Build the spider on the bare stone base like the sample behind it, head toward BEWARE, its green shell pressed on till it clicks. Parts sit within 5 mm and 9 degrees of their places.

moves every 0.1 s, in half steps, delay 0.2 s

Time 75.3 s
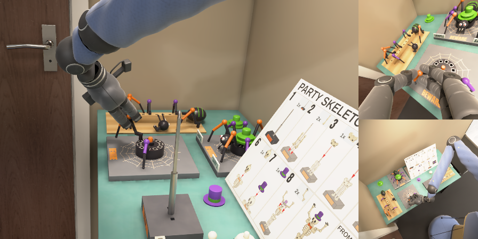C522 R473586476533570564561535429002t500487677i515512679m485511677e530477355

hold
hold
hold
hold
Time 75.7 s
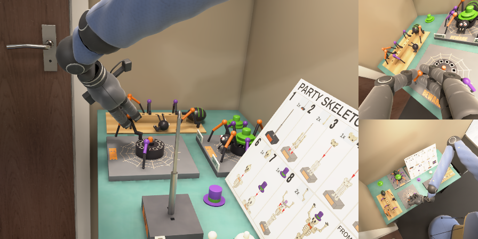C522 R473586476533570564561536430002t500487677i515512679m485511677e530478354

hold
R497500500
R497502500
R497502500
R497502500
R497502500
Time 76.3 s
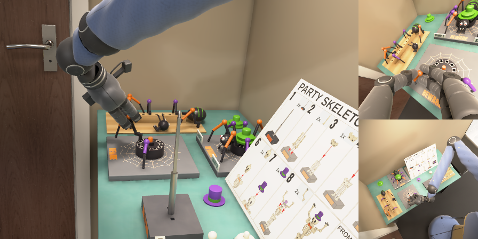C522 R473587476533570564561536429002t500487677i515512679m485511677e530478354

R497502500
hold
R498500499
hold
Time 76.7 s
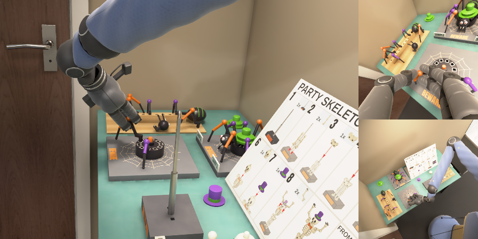C522 R473588476533570564561536429002t500487677i515512679m485511677e529479354

R497498500
hold
hold
R497500500
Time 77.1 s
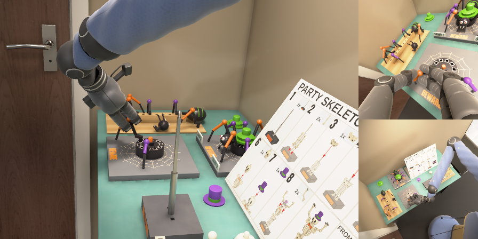C522 R473589476533570564561536430002t500487677i515512679m485511677e529479354

R497504500
R498506499
R498506499e501496498
R496504499e500498500
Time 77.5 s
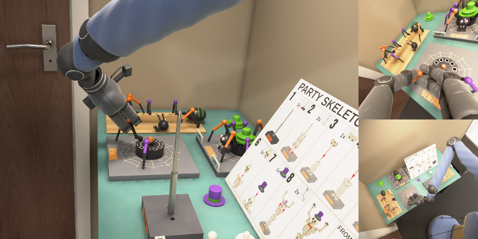C522 R473589476533570564561536429002t500487677i515512679m485511677e529480354

R496502499
hold
hold
R497498500
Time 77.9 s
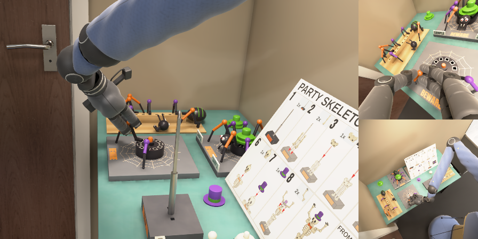C522 R473591476533570564561536429002t500487677i515512679m485511677e529480355

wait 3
Rt500501500i500498500
Rt500499500i500499500
Rt500498500i500502500m500502500
Rt500497500i500503500m500503500
Rt500496500i500505500m500505500
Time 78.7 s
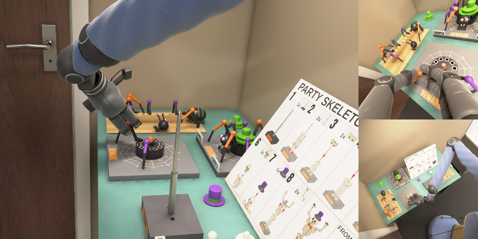C522 R473591476533570564561536430003t500487677i515513679m485511677e529480355

R497498500t500493500i500508500m500508501
Rt500485499i500515499m500516500
Rm500514500
Rt500491500m500510500
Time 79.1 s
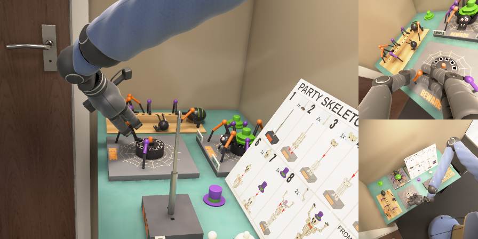C522 R473591476533570564561536430012t500482677i515517679m485515678e529480355

Ri500503500
hold
hold
hold
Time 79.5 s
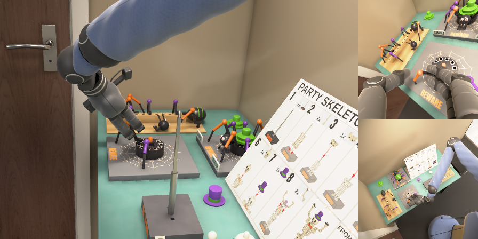C522 R473591476533570564561536430038t500469677i515529678m485529678e529480355

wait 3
R496492499
R495484496
R493468492499500502500
R493450487496500505500
R499444494494502511500
R509450507491504518500
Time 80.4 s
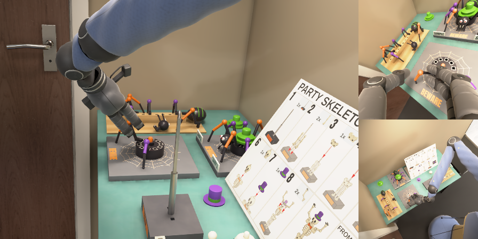C522 R472588475532570564561536430038t500469677i515529678m485529678e530478354

R520464520486506525500
R527478531483508528500
R530490536483508532500e500456516
R532500537483508532500e500468516
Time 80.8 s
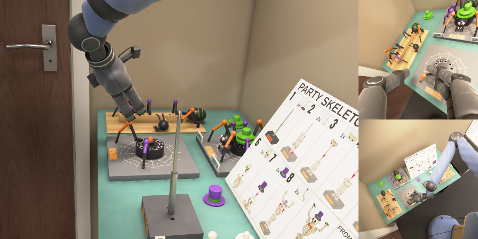C522 R474578476524577559554540426038t500469677i515529678m485529678e530467354

R530502539481508531500e500482523
R528502539481508531500
R529508538479508530500
R530508539479510530500
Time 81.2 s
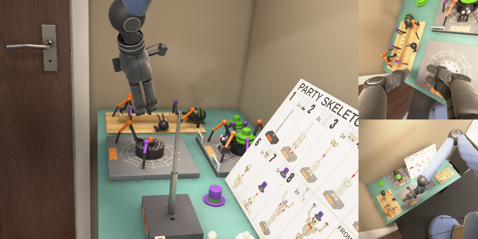C522 R481578485507588548539541418038t500469677i515529678m485529678e530460359

R528508539481510528500
R529508538481508528500
R530508539481510528500
R530510539479510527500
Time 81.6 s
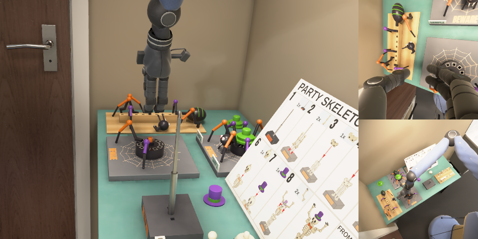C522 R488581493489594534524535410038t500469677i515529678m485529678e529460368

R529510538476508527500
R528508539476510527500e481512586
R528510539477510526500e474510592
R528510539477508523500e467520601
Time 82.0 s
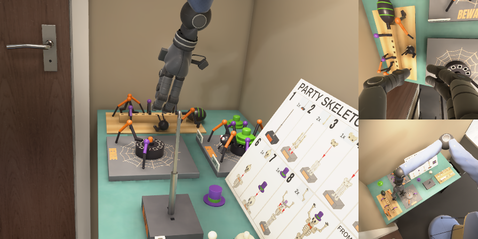C522 R495583501470593519511524403038t500469677i515529678m485529678e527462382

R527514537474508523500e456528615
R524518537474508523500e442530630
R520522533477508520500e433532631
R512526530480506515500e425532629
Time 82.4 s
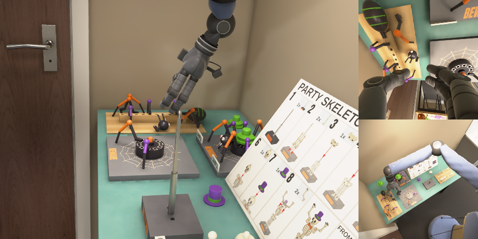C522 R501586509452588505501507400038t500469677i515529678m485529678e520465404

R507530523485504513500e420534622
R501530518489502507500e426540597
R495532513493502502500e441542568
R489528504e464536540
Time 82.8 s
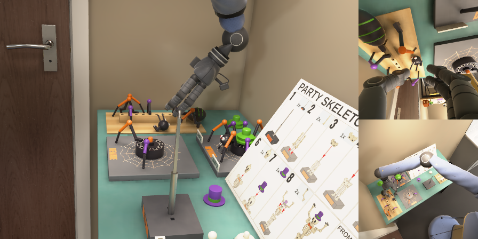C522 R505592516440580495496491400038t500469677i515529678m485529678e505471429

R487520497
R489514494
R490508497
R491506498
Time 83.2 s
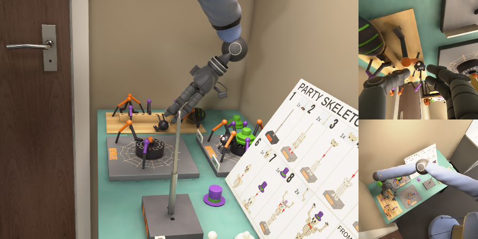C522 R504598518439579493495488401038t500469677i515529678m485529678e499477437

R494504498500500500500
hold
hold
hold
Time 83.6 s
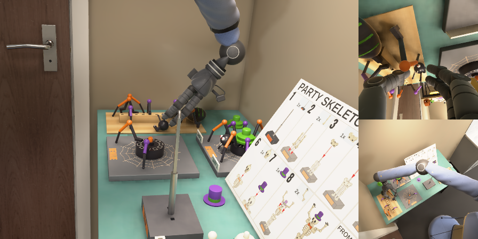C522 R503600518439579493495488401038t500469677i515529678m485529678e499479437

hold
R494496498
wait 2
R495498496
R494500498501498498500
R491502498501494496500
R491502498501492496500
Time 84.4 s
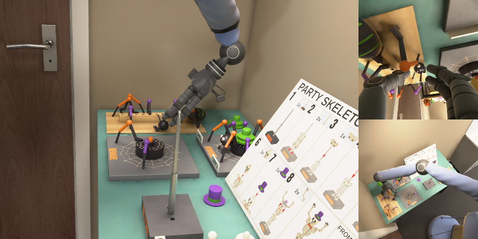C522 R503600518439579493495488401038t500469677i515529678m485529678e499479437

R490504500501490496500
R488504499501488493500
R488504499501488493500
R488504499501490496500
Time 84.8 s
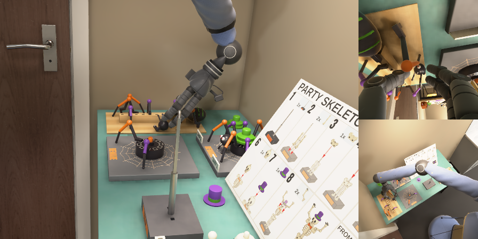C522 R502602518441580491501489401038t500469677i515529678m485529678e497478439

R487510497501494496500
R488510496
R491508495500498500500
R492504497
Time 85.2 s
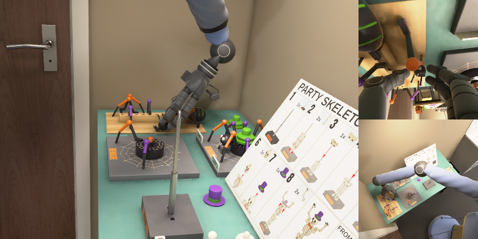C522 R500604518446583487508489401038t500469677i515529678m485529678e496477441

hold
hold
hold
hold
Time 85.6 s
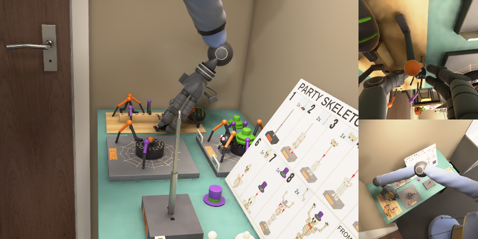C522 R499605518446583486509489401038t500469677i515529678m485529678e495478441

hold
R494500498
hold
R492502497
hold
R495500496
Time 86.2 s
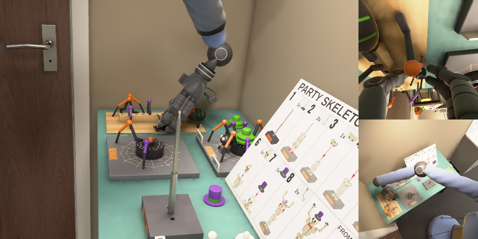C522 R499606518446583486509489401038t500469677i515529678m485529678e495478441

hold
hold
hold
hold
Rt500505500i500495500m500495500
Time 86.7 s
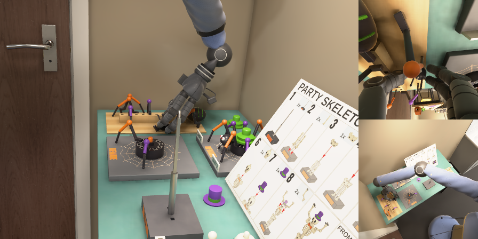C522 R498606518446583487509490401038t500469677i515529678m485529678e495478441

hold
Rt500505500i500495500
Rt500505500i500495500m500495500
Rt500505500i500495500m500496500
Rt500505500i500495500m500495500
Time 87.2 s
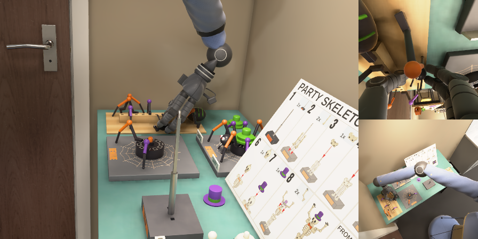C522 R498606518446583487509490401029t500474677i515525678m485525678e495478441

Rt500502499i500499499m500499499
Rt500505498i500497499m500497499
hold
Rt500503499
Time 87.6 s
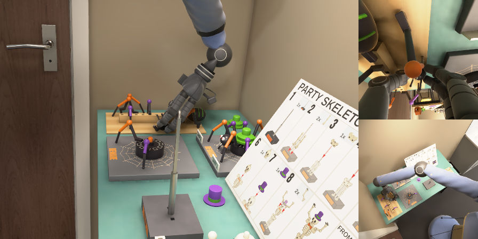C522 R498606518446583487509490401024t500476677i515522679m485523678e495478441

hold
hold
R494492498
R496488499
R497484498
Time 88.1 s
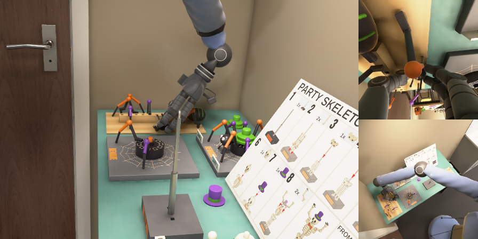C522 R498606518446583486509489401024t500476677i515522678m485523678e495478441

R495480496
R497476498
R497472498
R496472499
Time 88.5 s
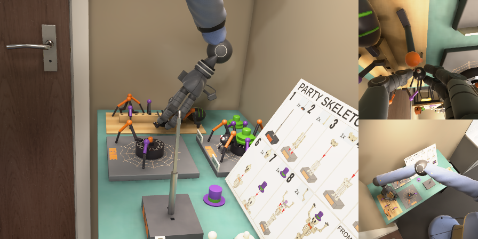C522 R498603518446583486509490401024t500476677i515522678m485523678e497476440

R496472499
R497478498
R497484498
R495492496
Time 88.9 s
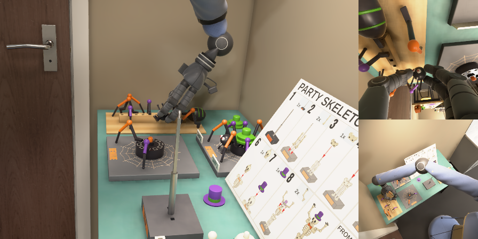C522 R498597518446583487509490401024t500476677i515522678m485523678e498472438

hold
hold
hold
hold
hold
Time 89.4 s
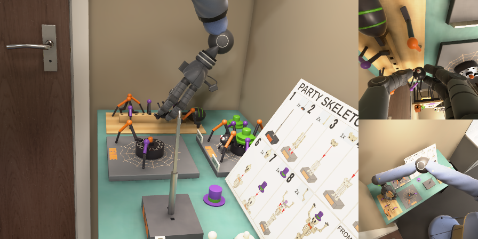C522 R498596518446583486509489401024t500476677i515522678m485523678e499471438

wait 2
R494488498
R494480498501500498500
R495480496505500491500
R495486496508500483500
R494488498512500479500
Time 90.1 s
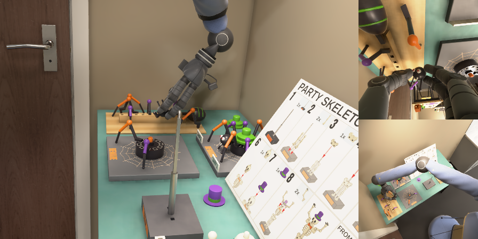C522 R498595518446583487509490401024t500476677i515522678m485523678e500469437

R493490499515498474500
R494488501519498469500t500504499i500497499
R493488502519500469500
R492490501517500468500t500505499i500496499m500496499
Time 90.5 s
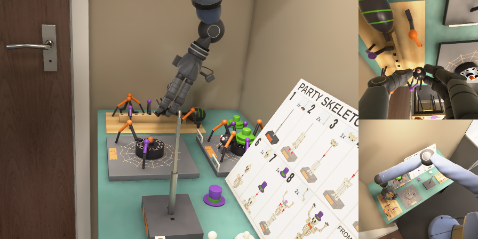C522 R498593518460591494508497400024t500476677i515522678m485523678e509464425

R492492501517498468500t500504499i500497499m500497499
R490492503517498468500
R490494500517498468500
R491498498517498468500
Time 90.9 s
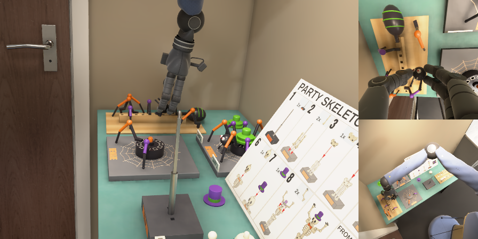C522 R497592519483598506510508401024t500477677i515522678m485523678e515458414

R492500501517498468500
R492502501516498467500
R493504499516500467500
R492506497517500465500
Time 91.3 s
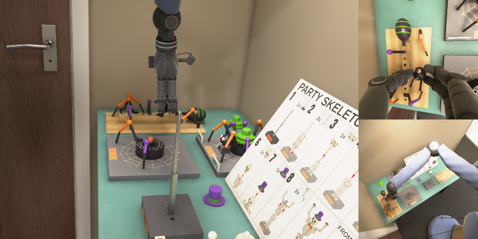C522 R497592519508598519515518403024t500476677i515522678m485523678e516455411

R492506497517498465500i500496499m500496499
R493506499516498467500t500505499
R493506499516500467500
R494506498516500467500t500505498e493544522
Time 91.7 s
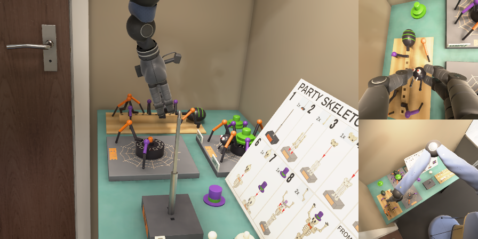C522 R496593519532589531521526406024t500476677i515522678m485523678e515455413

R494506498514500465500e488558521
R497508498514500465500
R496506499514500465500
R494508498514500465500
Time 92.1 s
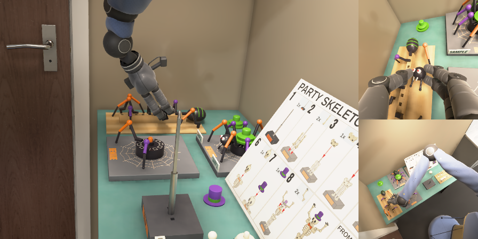C522 R496594519552575541529530409023t500477677i515522678m485523678e512462419

R494508498514500465500
R497508498512502469500
R496506499511502473500e479596511
R497504500510502477500e491602488
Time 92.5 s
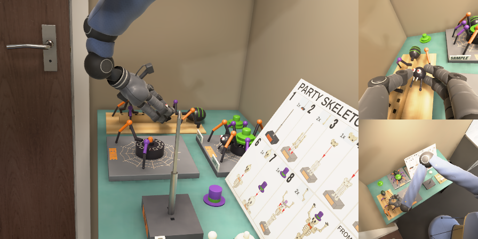C522 R496596519568555549537531413023t500477677i515522678m485523678e506472428

R498506499506502482500
R498506496504502485500e496572482
R497508498503500490500e496550479
R498510496
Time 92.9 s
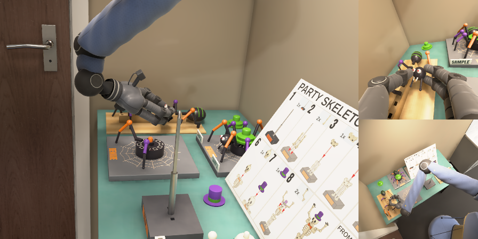C522 R496597520576540552542531415023t500477677i515522678m485523678e503492427

R497508498t500504499
R496504499501500498500t500503499i500497499m500497499e496488505
R494504498
hold
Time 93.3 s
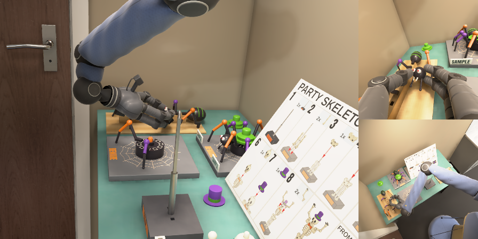C522 R496599520577536552543530415023t500477677i515522678m485523678e503499424

hold
hold
hold
hold
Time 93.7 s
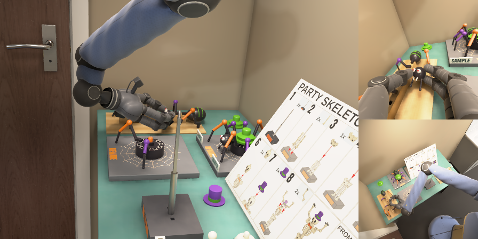C522 R496600519577536552543530415024t500476677i515522678m485523678e504500423

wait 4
R493496499
hold
hold
hold
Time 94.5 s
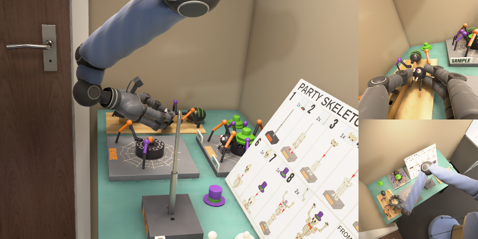C522 R496600519577536552543530415024t500476677i515522678m485523678e504500423

R496498499
R496502499e496490505
R496504499e498490503
R494506498e497486508
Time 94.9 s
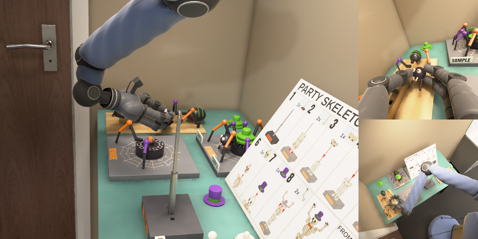C522 R496600520577536552543530415024t500476677i515522678m485523678e503500423

R494504498e495480513
R494504498e493480515
R496500499e493480515
R496500499e493482515
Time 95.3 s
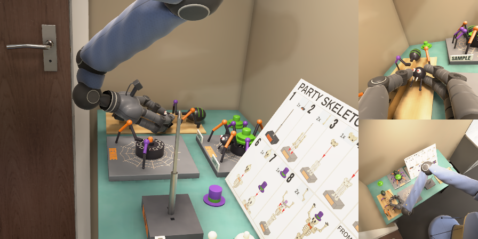C522 R496602519578536552543530415024t500476677i515522678m485523678e504501422

Re493484515
R496498499
R496500499
R496496499
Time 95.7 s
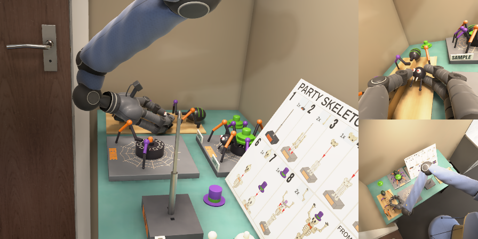C522 R496603519577536552543530415024t500476677i515522678m485523678e504500423

hold
hold
hold
hold
hold
